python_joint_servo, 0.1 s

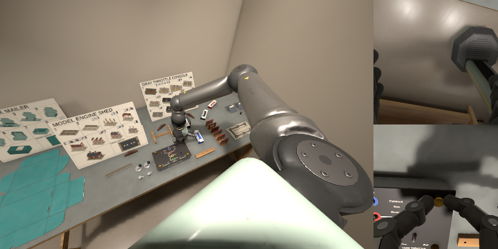R joints 88 42 -119 95 -61 -4 -126, 513 -268 59, 0 -1 -100, -3 -100 1, 10, tips 0 -11 145, 23 99 132, 0 17 146, -23 100 131. L joints 12 146 -26 128 -48 37 -146, 317 484 383, 0 0 -100, 0 -100 0, 126, tips 0 76 145, 23 -74 147, 0 -74 147, -23 -74 147. Torso joints 868. Base. Head -34 49. Camera 119 -43 742, 54 -37 -75, -57 -82 0
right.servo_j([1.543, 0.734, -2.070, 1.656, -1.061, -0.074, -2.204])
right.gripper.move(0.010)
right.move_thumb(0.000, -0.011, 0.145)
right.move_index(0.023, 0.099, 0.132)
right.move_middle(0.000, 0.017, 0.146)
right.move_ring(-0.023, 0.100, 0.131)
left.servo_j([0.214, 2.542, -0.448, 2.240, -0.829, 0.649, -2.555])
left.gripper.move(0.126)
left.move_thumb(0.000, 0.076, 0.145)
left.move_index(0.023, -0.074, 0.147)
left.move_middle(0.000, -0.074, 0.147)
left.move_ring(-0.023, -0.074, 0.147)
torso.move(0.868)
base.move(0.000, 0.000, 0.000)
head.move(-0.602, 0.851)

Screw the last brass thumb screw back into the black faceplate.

right.servo_j([1.494, 0.742, -2.000, 1.641, -1.105, -0.104, -1.727])
right.gripper.move(0.000)
right.move_thumb(0.000, -0.004, 0.141)
right.move_index(0.023, 0.093, 0.136)
right.move_middle(0.000, 0.006, 0.141)
right.move_ring(-0.023, 0.093, 0.137)
left.servo_j([0.211, 2.538, -0.449, 2.241, -0.828, 0.643, -2.554])
torso.move(0.870)
